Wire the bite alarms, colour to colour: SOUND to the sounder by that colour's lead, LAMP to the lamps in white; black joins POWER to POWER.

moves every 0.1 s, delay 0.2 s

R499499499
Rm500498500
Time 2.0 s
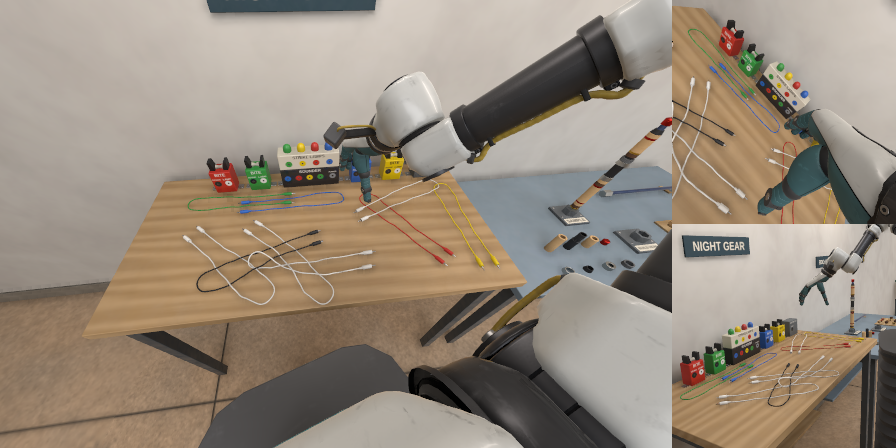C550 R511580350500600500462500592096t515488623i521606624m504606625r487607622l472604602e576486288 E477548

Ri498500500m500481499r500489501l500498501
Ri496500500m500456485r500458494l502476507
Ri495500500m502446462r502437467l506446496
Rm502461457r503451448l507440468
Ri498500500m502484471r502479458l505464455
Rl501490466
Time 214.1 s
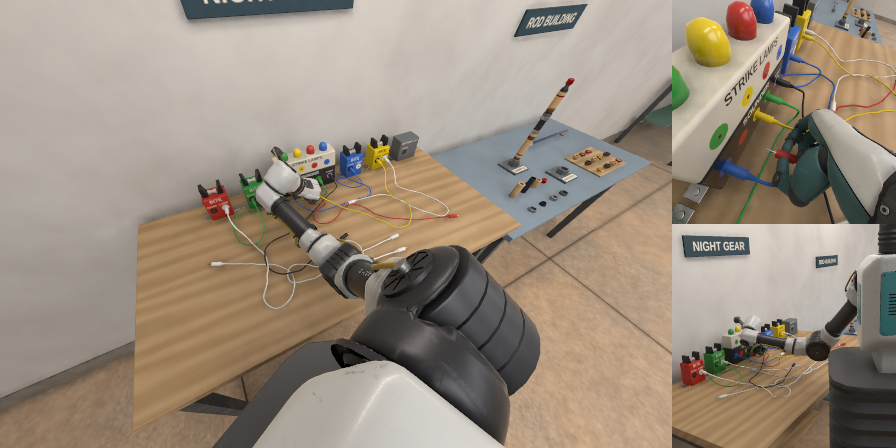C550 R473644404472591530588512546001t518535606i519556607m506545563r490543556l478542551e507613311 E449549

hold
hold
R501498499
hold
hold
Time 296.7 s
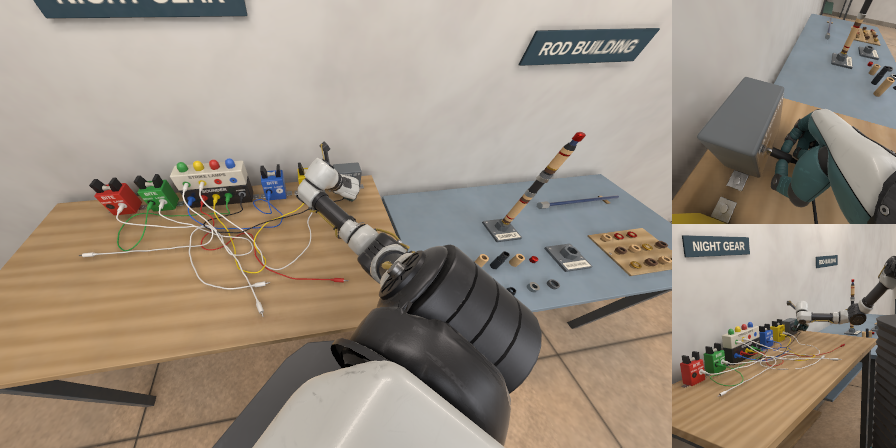C550 R509645413486588546599509512003t518532607i519556609m506543574r490540566l478539560e529611317 E449549

Rm500500497r500500497l501500497
R500498499t501512494i501488493m500500497r500500497l501501497
Rt501511495m500500497r500500497
Rm500500497r500500497l500500498
Rm500500497r500500497l500500498
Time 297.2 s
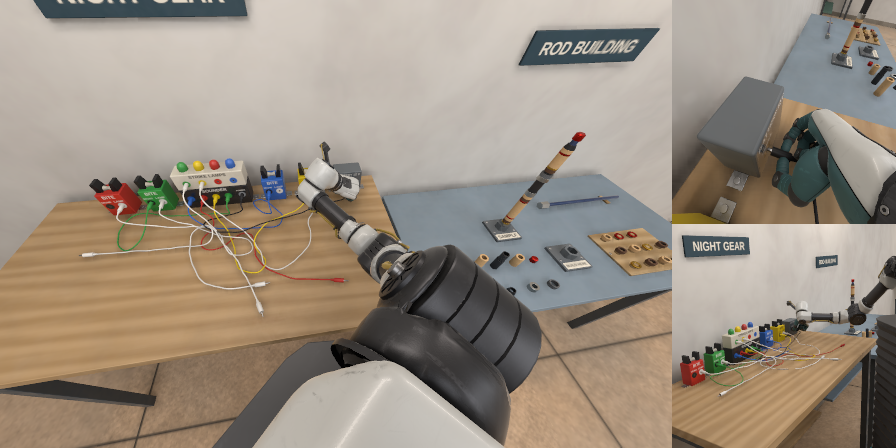C550 R510645413486588546599509512000t518534606i520556608m507543569r490540561l479539555e529611316 E449549

R500497499498500499500
R500496500494500499500m500500497r500501498l500501498
R499495500491500499500
R499494500490500499500
R499495500492500499500m500501499r499501499l500501499
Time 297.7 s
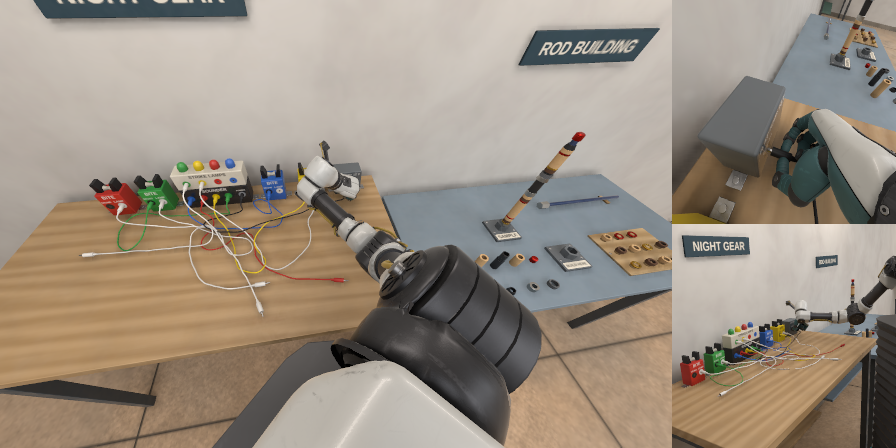C550 R510645413487590542599509512000t517534606i520556608m507543565r491540558l479540552e527610317 E449549

hold
R500497500
Rt502511494m500501499r500502499
hold
hold
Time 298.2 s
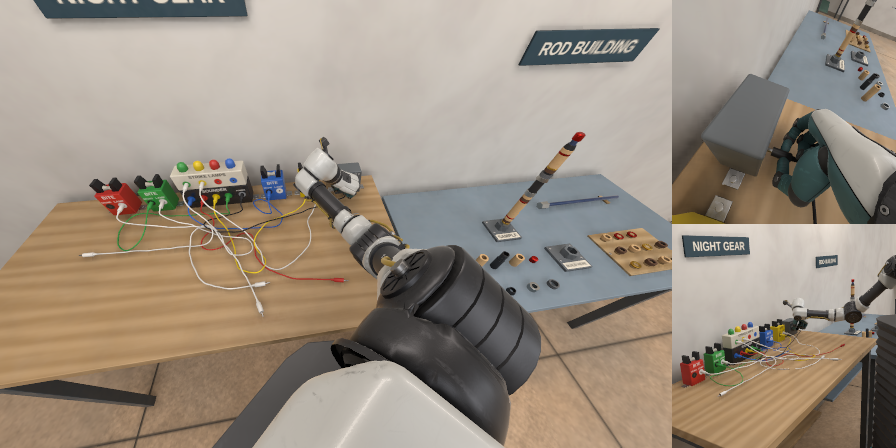C550 R510645413488594533599509511000t517534606i520556608m507544563r490541557l478541551e524607321 E449549

R499498501499502500500t503513493i502486491
R498498502498505500500t504521488i504480486m500500501
R497498504498507500500t504522486i504478484
R497497505499507499500t504523485i505478484
R497497507499506499500t505523486m500500499
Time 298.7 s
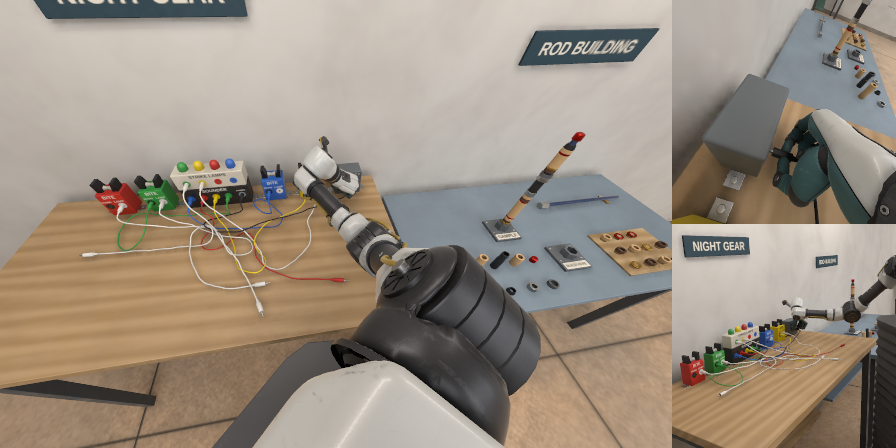C550 R509645413489594532599509507000t517535605i519555608m506545563r490543556l478541551e522606322 E449549

R496497509499505500500l500501500
R496497510
R496497511
R497498509
hold
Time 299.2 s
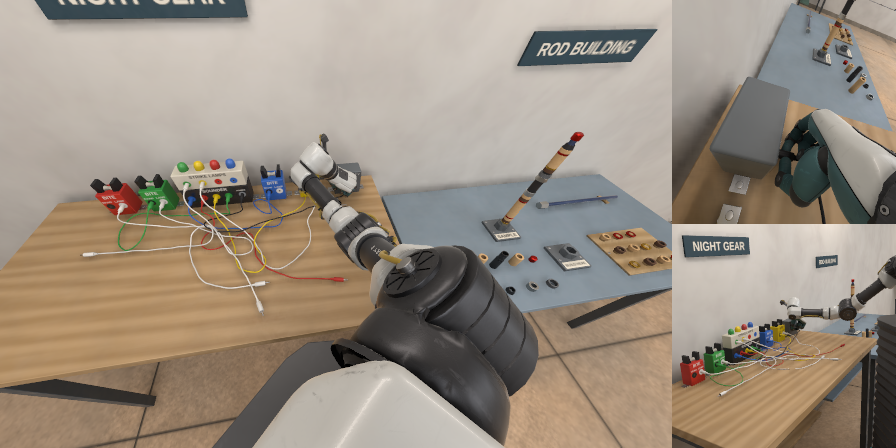C550 R509644416493595531600508498000t515536605i519556608m507545562r490543556l478542551e515602325 E449549

hold
R498498502t505517491i504482488
R500498499t501506498i501493497
R500498498t500499500i500501500
Rt500497500i500502500
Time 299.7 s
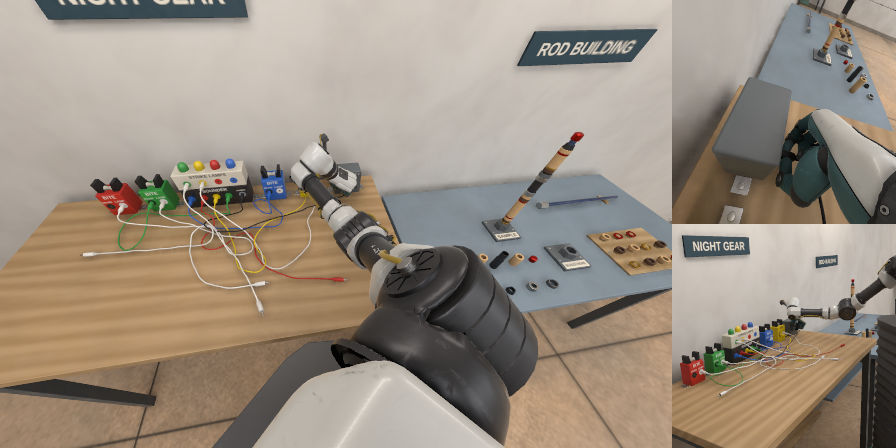C550 R509644416492595531600509498000t514536605i519556608m507545562r490543556l478542551e514602326 E449549

R499493495t500495500i500504499
R499487490501498500500t502491501i499509499m500499505r500498504l501498502
R498483478502492501500t503494501i499509498m500498507r500499503l500499503
R497484468501485501500t503498501i499505500m500499509r500498506l500499504
R495487463498475501500i500500501r500500504l500499503
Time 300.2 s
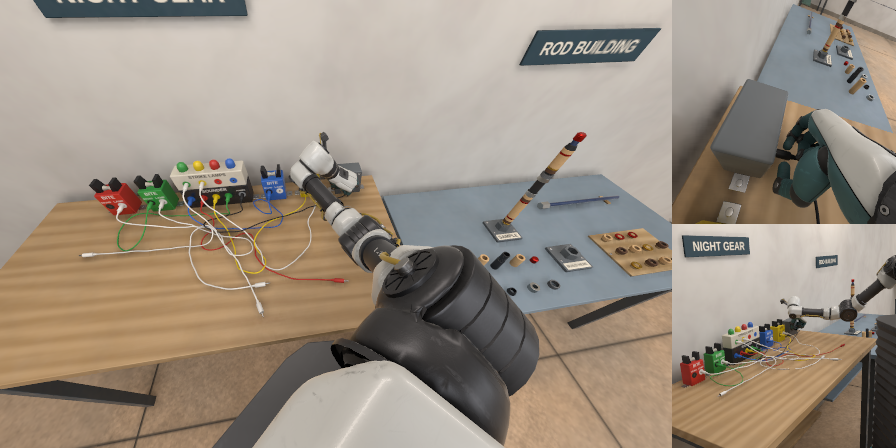C550 R509642412492594532600509500011t515528606i518564608m507544565r490542558l478541552e518604323 E449549

R493488465496468500500t501501500m500500504r500500504l501498504
R490491469494463498500i500498500r500500502
R487492473493462497500r500500502l501499503
R485493477493462497500m500500501r500500502
R484494478493463497500
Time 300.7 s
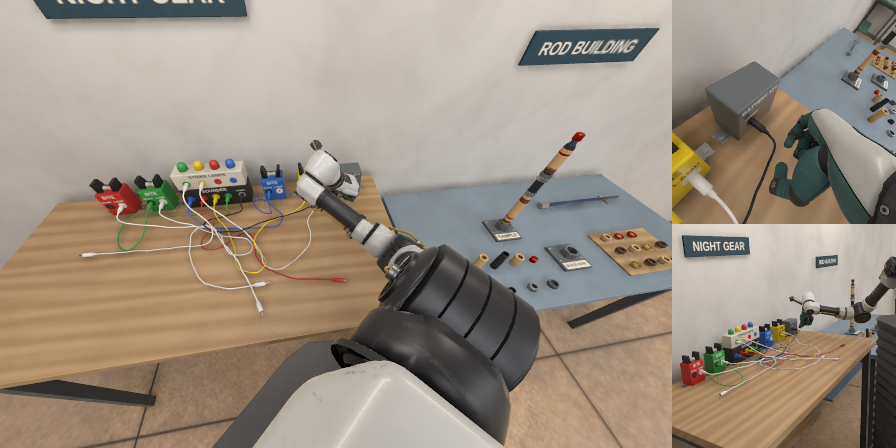C550 R505637397480596521589509544012t517528606i517566608m507543573r490541564l479539558e539610315 E449549

R483496478493463497500r500499501
R482496478492462496500
R482497477492462496500
R482498477492463497500
R482500475492463497500
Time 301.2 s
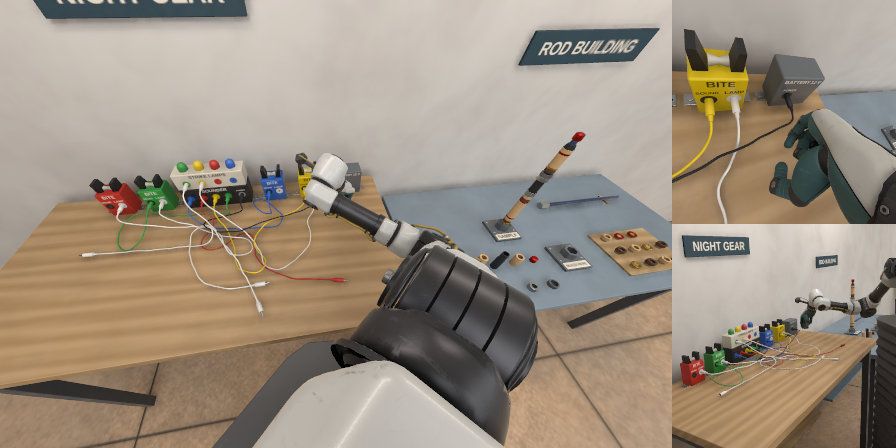C550 R497635386480598496548514587011t517528606i517566608m507543574r490540566l479538559e554605315 E449549

R482500475492463498500
R483500474492463499500
R484500473492462499500
R485501472493463500500
R486501471493463502500
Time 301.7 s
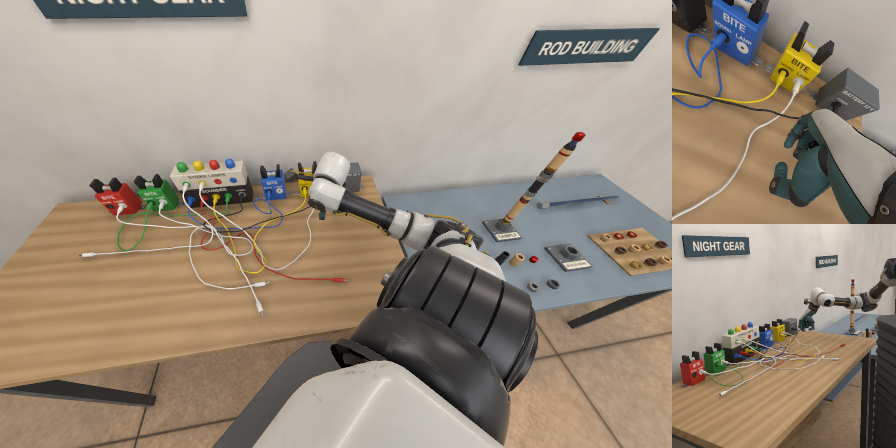C550 R490636373494596474490525596011t517528606i517566608m507543574r490540566l479538559e562598317 E449549

R488501470493463503500
R489501469492462504500
R490500469493462505500
R491500468493463506500
R493498467494463507500
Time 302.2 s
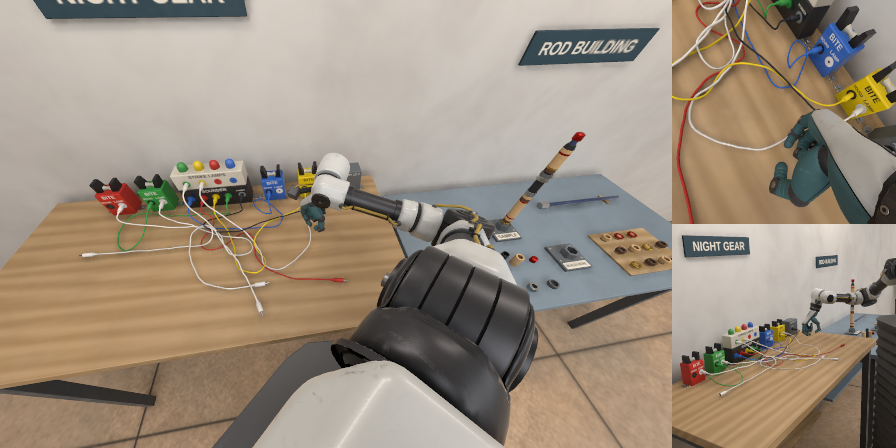C550 R485637359510593464436534569011t517528606i517566608m507543574r490540566l479538559e566592319 E449549

R495497466494463508500
R497496466494463509500
R499495465494464511500
R500494464494464512500
R502494463494465513500
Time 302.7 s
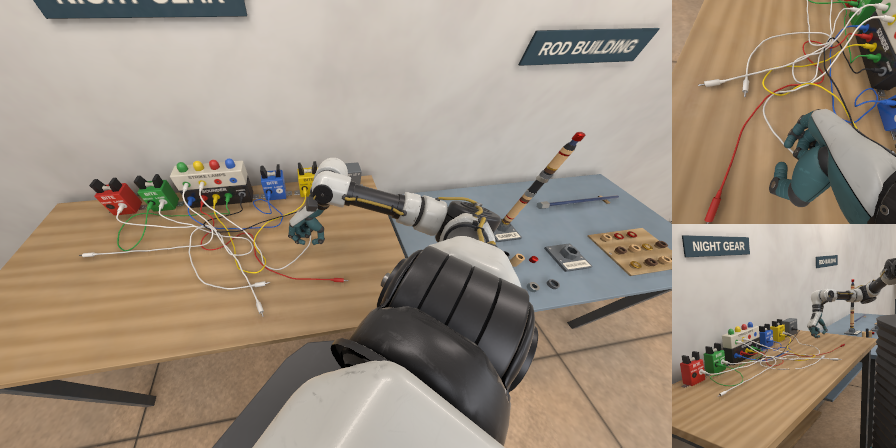C550 R483636343521591465405527515011t517528606i517566608m507543574r490540566l479538559e567588321 E449549

R501494462494467513500
R500495462494471513500
R498496466494479510500
R496498473495487507500
R496498484
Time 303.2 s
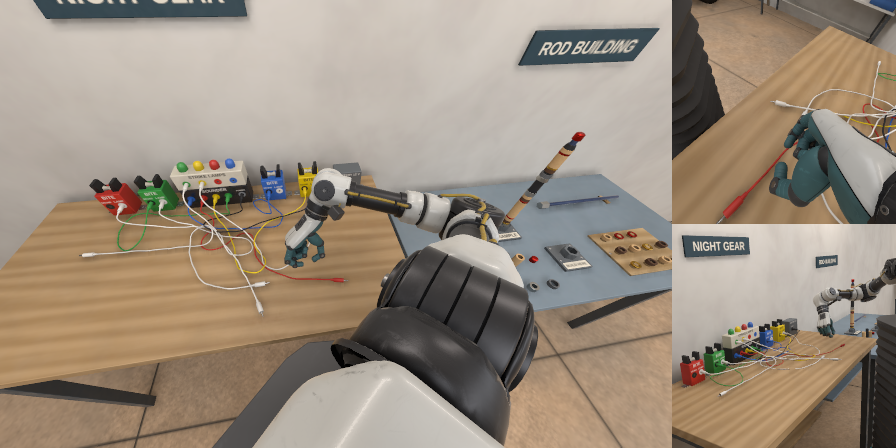C550 R483634326519593468408506462011t517528606i517566608m507543574r490540566l479538559e568586322 E449549

R498498493498498501500
R499499498499500500500
hold
hold
hold
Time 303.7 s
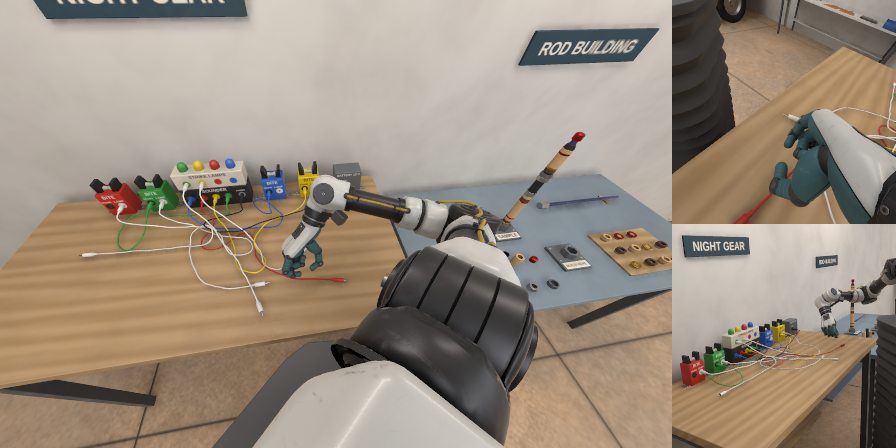C550 R482634320518592465411500455011t517528606i517566608m507543574r490540566l479538559e567589320 E449549

hold
R498499500
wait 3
R499499499
B505507504
B513519512
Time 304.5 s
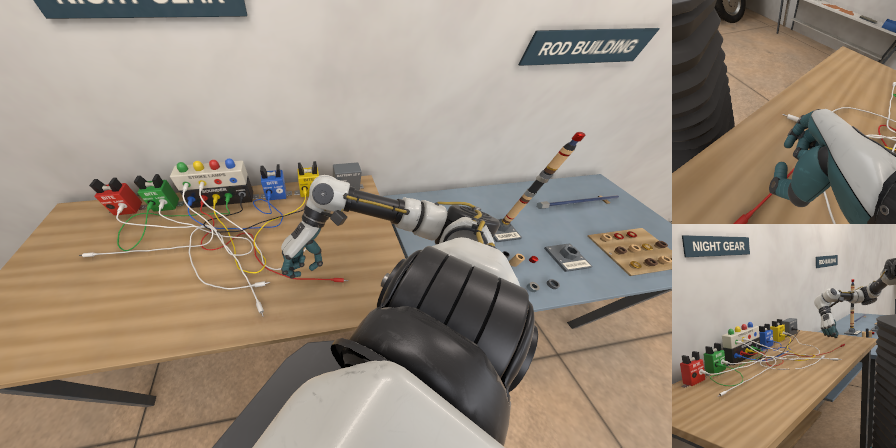C550 R482634321518592465411500455011t517528606i517566608m507543574r490540566l479538559e567590320 E449549

B522532521
B527540526
B529542527
B525537524
B517526517
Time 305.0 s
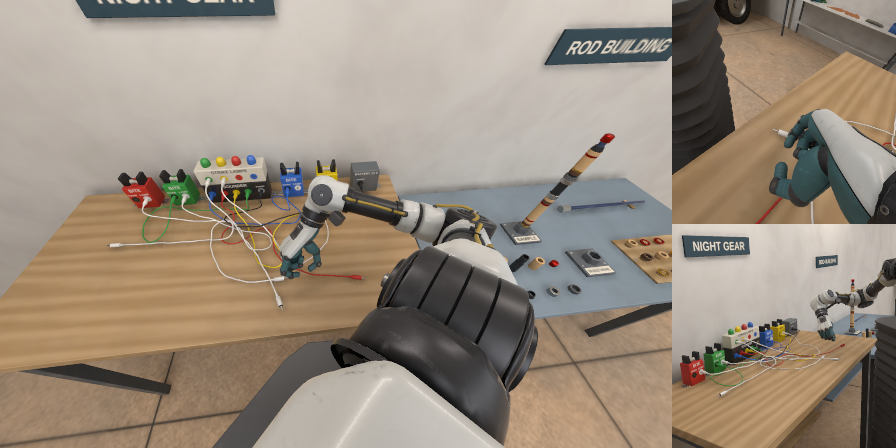C550 R480634320517592465411500455011t517528606i517566608m507543574r490540566l479538559e564591319 E449549

hold
hold
hold
hold
hold
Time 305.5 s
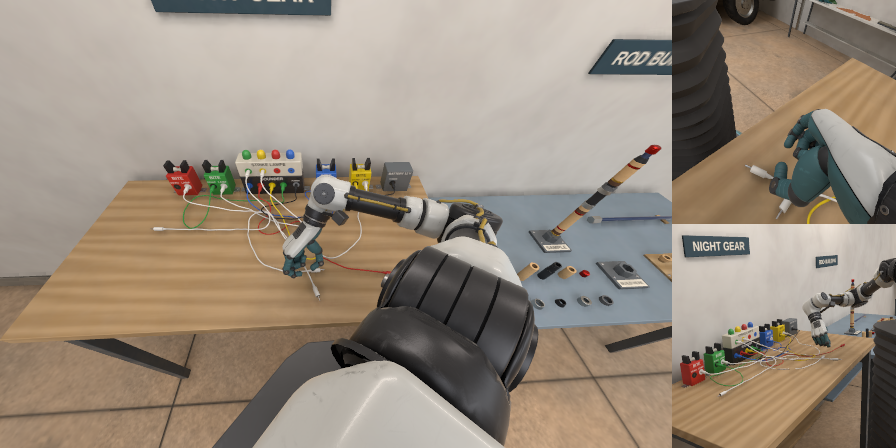C550 R484634321518592465411501455011t517528606i517566608m507543574r490540566l479538559e570588321 E449549

hold
hold
hold
hold
hold
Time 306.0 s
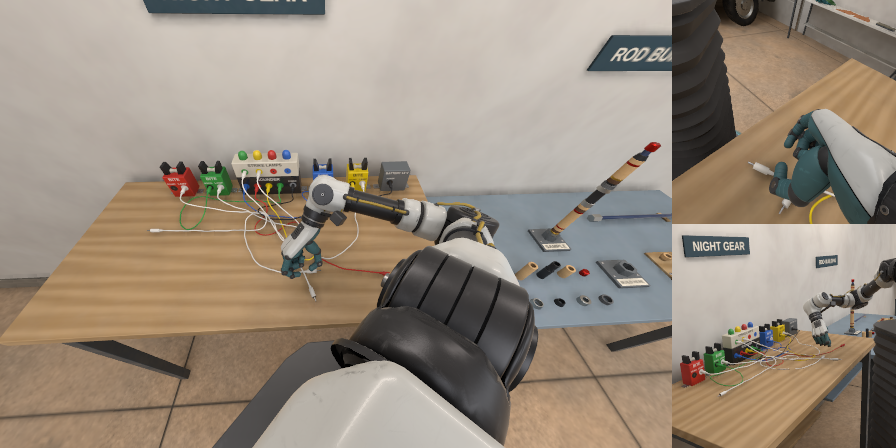C550 R482634320518592465411500455011t517528606i517566608m507543574r490540566l479538559e567590320 E449549

hold
R499500498
R500506496
R502514494500501500500
R503523492500503500500
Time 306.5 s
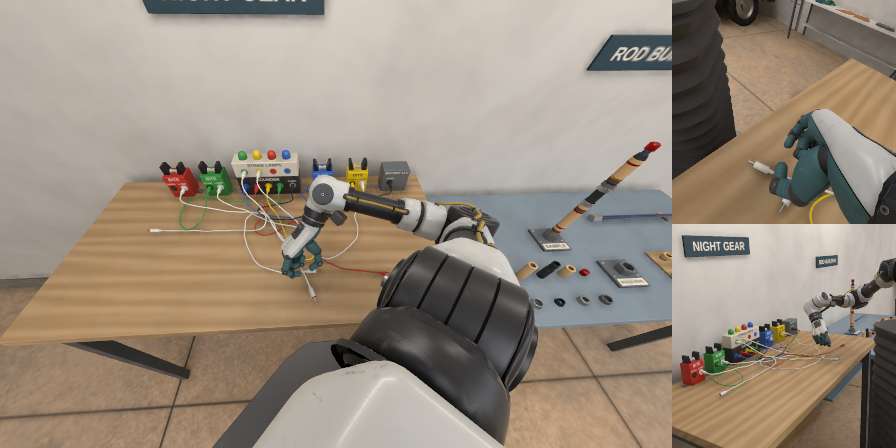C550 R482634320518592465411500455011t517528606i517566608m507543574r490540566l479538559e567590320 E449549

R504529490500504500500
R504532490
R503532491500502500500
R502526494
R501519496
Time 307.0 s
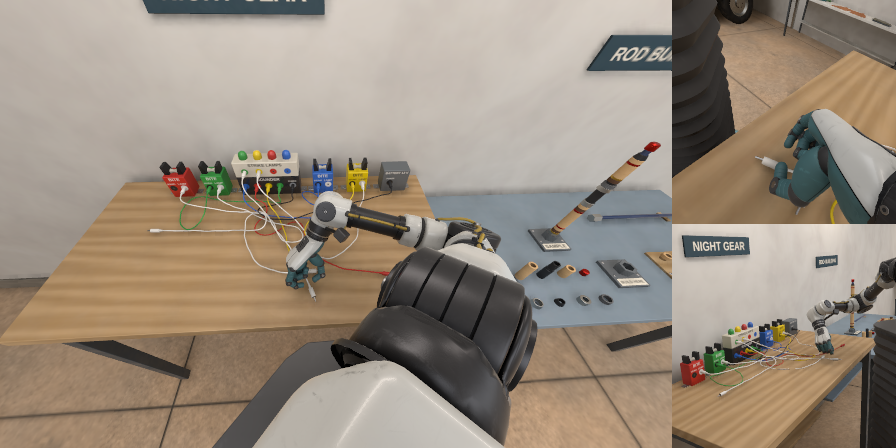C550 R484645317516592464409500458011t517528606i517566608m507543574r490540566l479538559e568597313 E449549

R500510498
hold
hold
Rt500505500i501495500
hold
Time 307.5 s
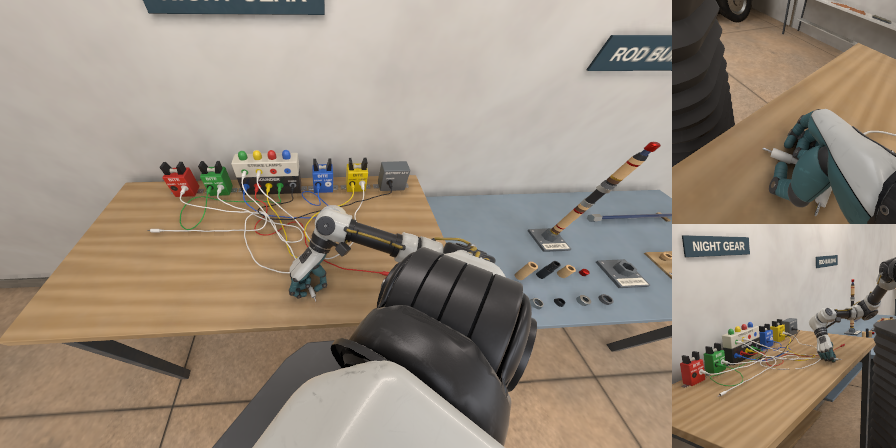C550 R484654316516592464409500459011t518528606i517565608m507543574r490540566l479538559e567604307 E449549

hold
Ri500495500
Rt499502501
Ri500496501
Rt500500499i500499500
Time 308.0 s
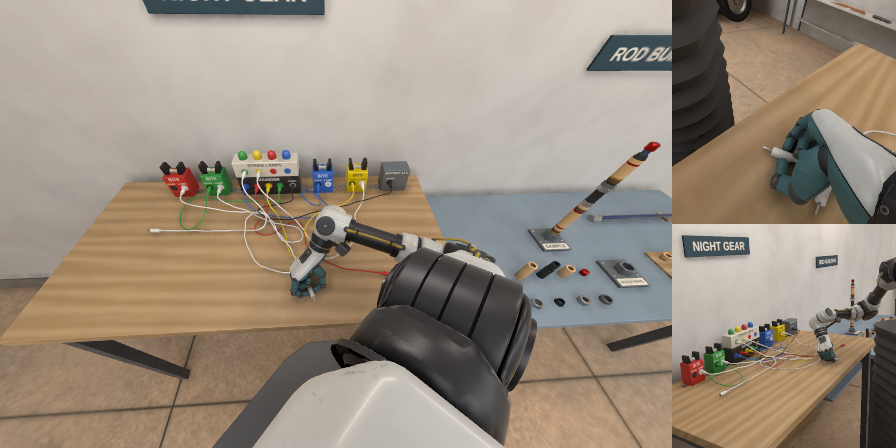C550 R484654316516592464409500459003t518533606i518559608m507543574r490540566l479538559e567604307 E449549

Rt500504497i501495497m500501498r500500498l500501499
Rt501509495i502492494m500500497r500500497l500500497
Ri502492495m500500497r500500497l501500497
Rt501505499i501495498m500500497r500500497l501501497
Rt500503499i500496499m500500497r500500497l501501497
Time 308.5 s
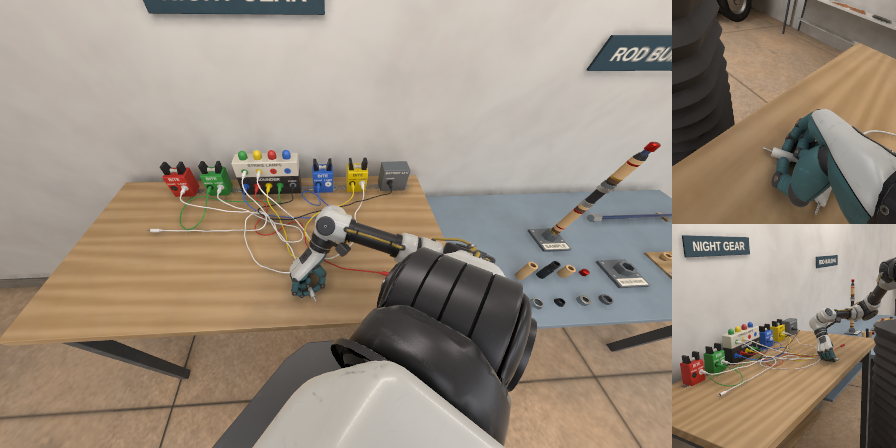C550 R485654316516592464409500459000t518535605i519556606m507543572r490540564l479539557e567604307 E449549

Rm500500497r500500497
Rm500500497r500500497l500500498
Ri501495498m500500497r500501497l500500498
hold
R499495502501502499500m500500497l500501499
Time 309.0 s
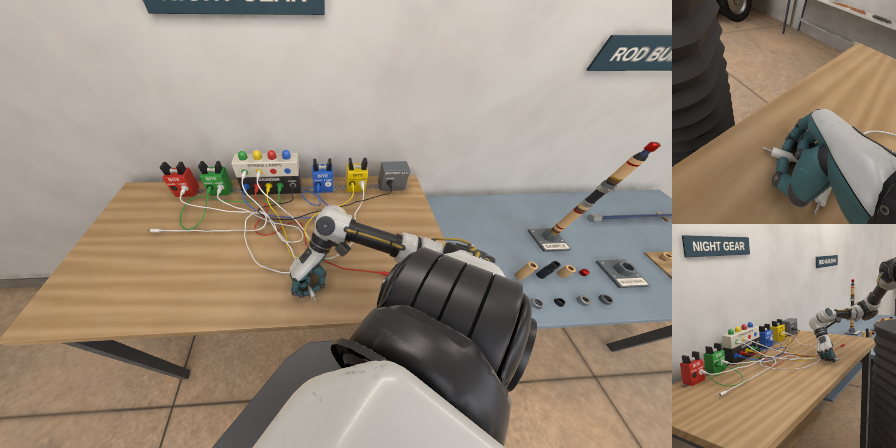C550 R484654316516592464409500459000t518535605i519557607m507544567r491540559l479540553e567604307 E449549

R499487508503504497500r499501499l500501499
R498479517505511493500
R494475527507520489500m500501499r499501499l500501499
R490476532507528487500
R488479534506533488500
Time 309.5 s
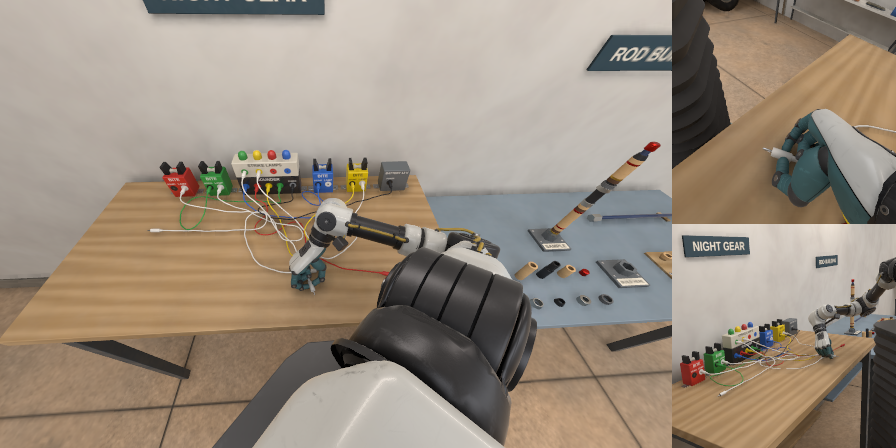C550 R484649320518592466406507468000t518535605i519557608m507544564r490542557l479541552e568599310 E449549

R488485532505535490500t501504498r500501499
R491490530504535491500m500501500
R494494528503536492500
R497497527503536493500t500503499
R499498526503537494500t500504498
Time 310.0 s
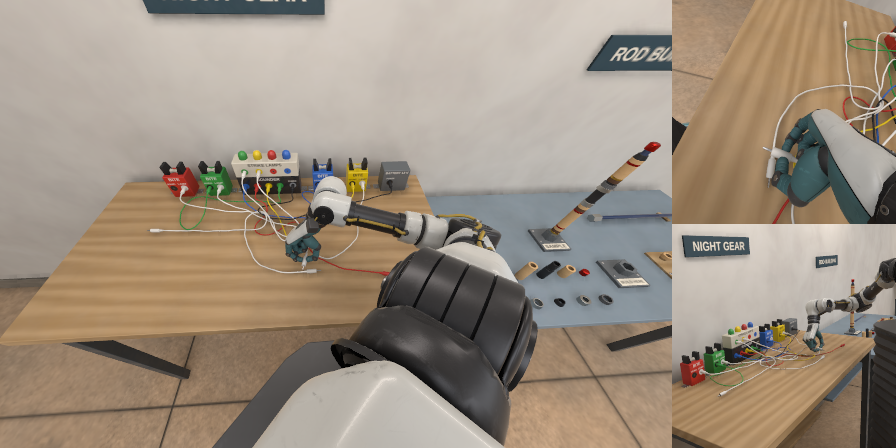C550 R480641335516592464406525522001t518535605i519557608m507545563r490543556l478542551e568594315 E449549

R501499526503536494500t500505498i501493497
R503499526503536495500t500507497i501492496
R504499525503536496500t501508496i502492495
R506499524503536497500t501509496i502491494
R508499524503537498500t501510495i502490494
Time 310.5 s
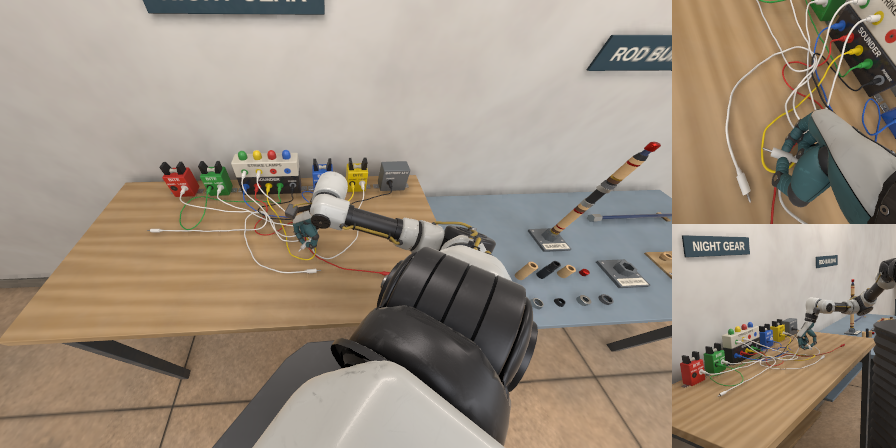C550 R480641348503593462438531572001t518535606i519556608m507545563r490543556l478542551e567598313 E449549

R510499524504537499500
R510499524504537500500t501510496i502490495
R510498523504536501500t501509497i502492496
R510498522504536502500t501507497
R510498521505536503500t501506497i500493496
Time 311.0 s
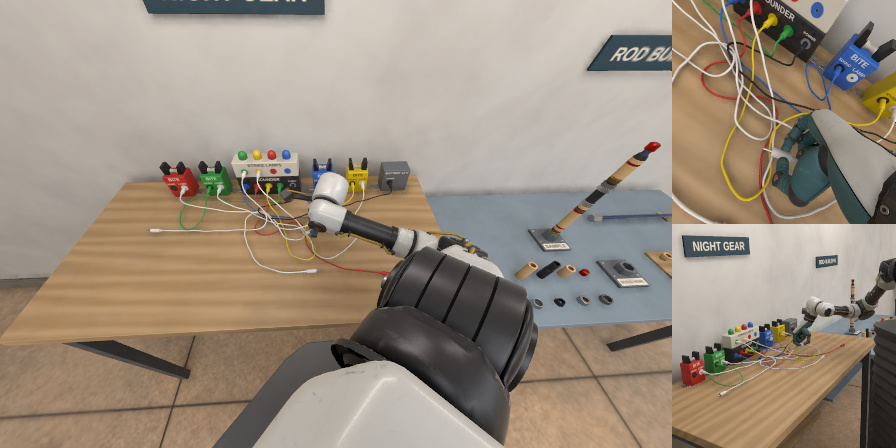C550 R484641361483594472491527596001t518535606i520556608m507545563r490543556l478542551e564603310 E449549

R511498521505536503500t501508497i500492496
R511498521504536504500t501509496i500491495
R511497521504536504500t502508497i501492496
R511499521505536505500t501505497i501495497
R510499520505536505500
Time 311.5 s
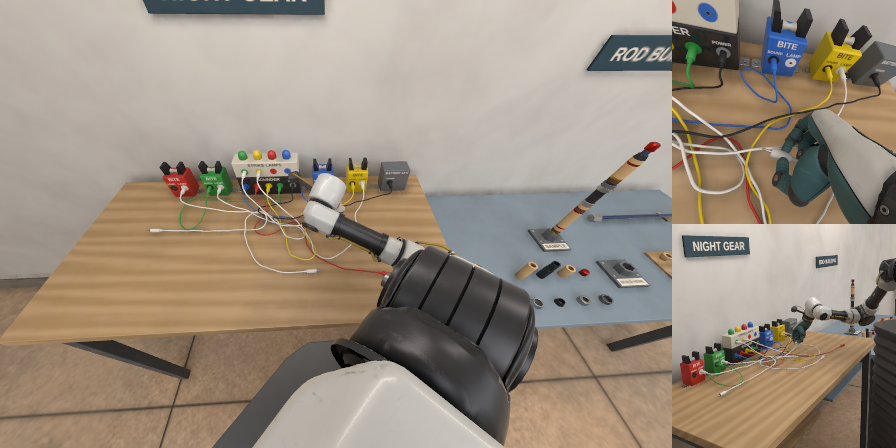C550 R489641372467594493545522586001t518535606i519556608m507545563r490543556l478542551e558609307 E449549

R509499521505536505500
R507499522504536504500t501505498
R506501525504536504500t501506498i501494497
R504502528504536503500t501505498
R503503533503533502500
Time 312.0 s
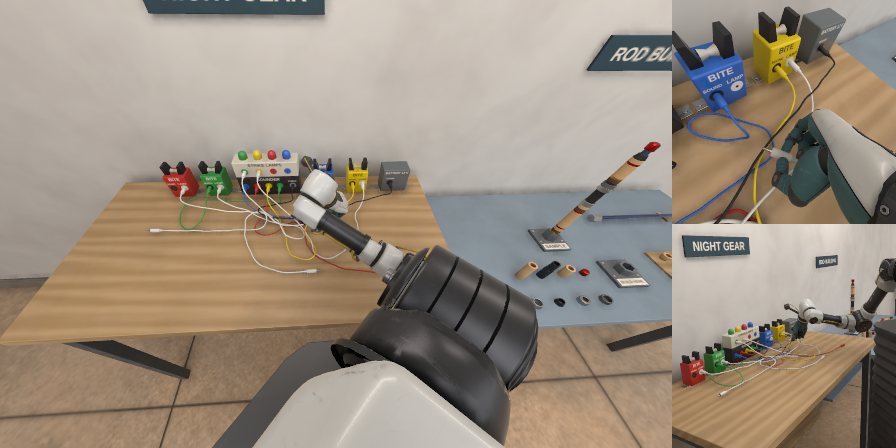C550 R493641384464591521585522548002t518534606i519556608m507545563r490543556l478542551e545615306 E449549

R501504538502528500500
R500504536500519499500
R499504527500510499500t500507497i501493496
R500502516500503499500t501508497
R500500506t501509496i502491495
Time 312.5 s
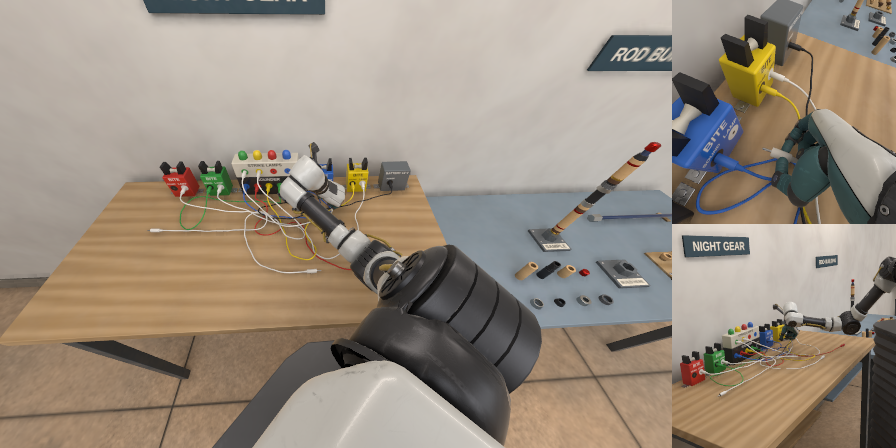C550 R495643401476590538597523507002t518534606i519556608m507545563r490543556l478542551e525613313 E449549

Rt501505498i501495497
hold
R500498499500500500500
Ri501494497
hold
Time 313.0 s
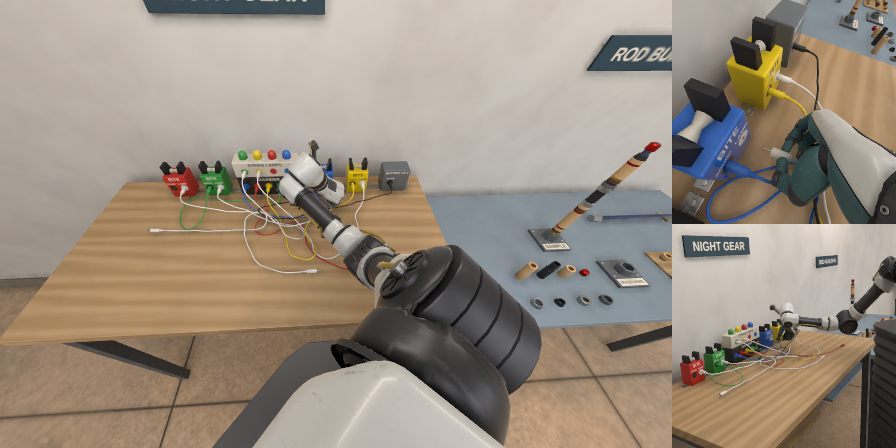C550 R495644404477590538597522506001t518535606i518556608m507545563r490543556l478542551e521611316 E449549

hold
hold
R501497498
hold
R501497498
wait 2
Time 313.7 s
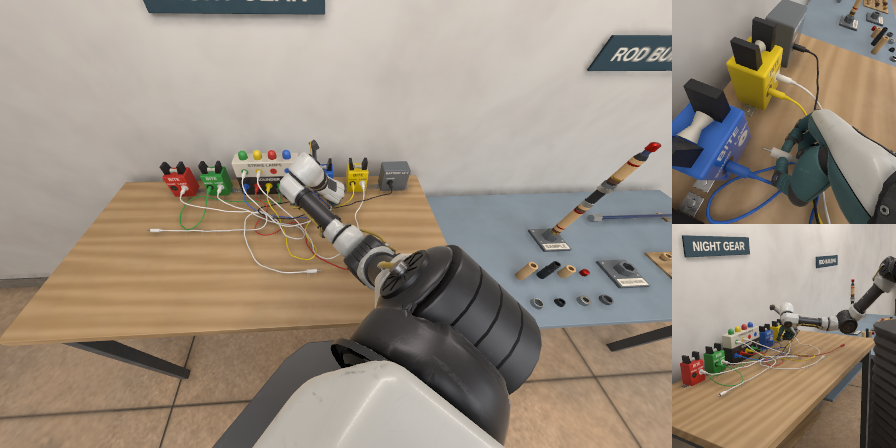C550 R495644404477590538597522506001t518535606i518556608m507545563r490543556l478542551e521611316 E449549

hold
R500499505501501500500
R501499511502501500500
R500499515502501500500
R500498515
R499498512501500500500
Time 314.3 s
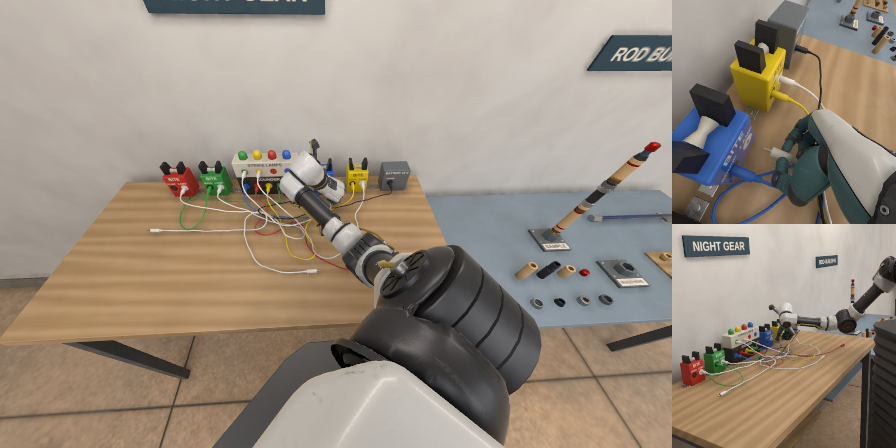C550 R495644407477589539597522505001t519535606i518556608m507545563r490543556l478542551e520611317 E449549

R500498508
R500498506
R500498505
R500497503
hold
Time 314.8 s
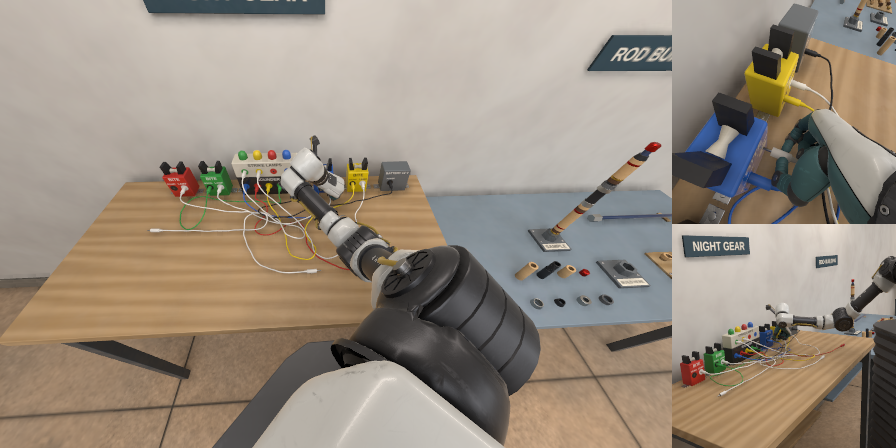C550 R495644412478589540597522505001t518535606i518556608m507545563r490543556l478542551e516608319 E449549

Rt501506498i502493496
Rt501507497i502492495
Rt501508496i502491494
R500498500500501500500t502514493i502486491r500500501l500500501
R499498501500502500500t503522487i504480485m500499501
